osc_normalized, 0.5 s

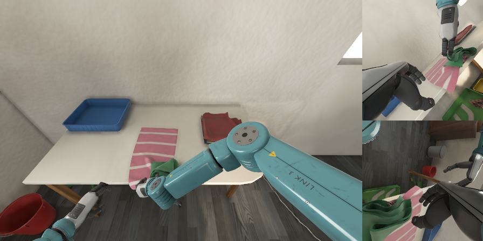R 387 131 114, 79 -3 -61, -28 87 -40, 40, tips 15 19 124, 21 74 125, 4 74 125. L 314 313 102, 51 -13 -85, -82 22 -53, 51, tips 14 -14 124, 21 -80 125, 4 -80 125. Base. Head 0 42. Camera 113 0 712, 74 0 -67, 0 -100 0

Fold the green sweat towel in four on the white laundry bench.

[-0.041, -0.099, 0.069, 0.412, 0.089, -0.229, 0.09, -0.001, -0.011, 0.000, 0.000, 0.000, 0.000, 0.000, 0.006, 0.000, 0.000, 0.000, 0.000, 0.000, 0.000, 0.000, -0.07, 0.000, 0.000, 0.000, 0.000, 0.000, 0.000, 0.000, 0.000, 0.000, 0.000, 0.000, 0.000, 0.000, 0.000]
